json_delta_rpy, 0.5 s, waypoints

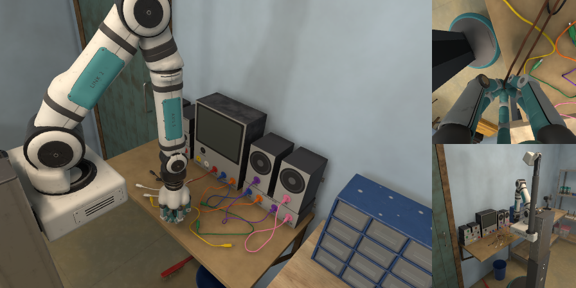R 322 -101 105, 0 0 -100, 32 -95 0, 3, tips 0 -10 144, 10 -5 144, 6 8 144, -5 7 143, -9 -4 143. Base. Camera -96 -623 853, 63 55 -55, 69 -72 7

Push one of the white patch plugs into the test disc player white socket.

{"arm": {"position": {"x": -5.7, "y": -13.3, "z": 3.1}, "rotation": {"roll": 0.0, "pitch": -0.1, "yaw": -0.7}, "grip": 0.00, "thumb": {"thumb_x": 0.0, "thumb_y": 7.0, "thumb_z": -4.2}, "index": {"index_x": -11.9, "index_y": 5.2, "index_z": -7.7}, "middle": {"middle_x": -8.0, "middle_y": -10.0, "middle_z": -8.0}, "ring": {"ring_x": 6.8, "ring_y": -9.5, "ring_z": -7.1}, "little": {"little_x": 11.3, "little_y": 4.6, "little_z": -7.3}}, "base": {"forward": -0.2, "left": -0.1, "turn_left": 0.0}}
